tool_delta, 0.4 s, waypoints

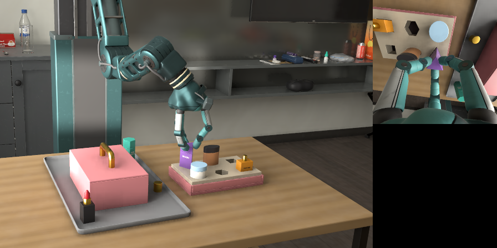R 27 416 1201, 7 100 -3, -100 7 -1, 17, tips 0 -16 152, 15 9 152, -15 9 152. Base. Camera 514, 1 29 96, 100 -5 0

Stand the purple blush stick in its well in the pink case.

R500500505500500500485t500509496i488493493m511493494 B500500500
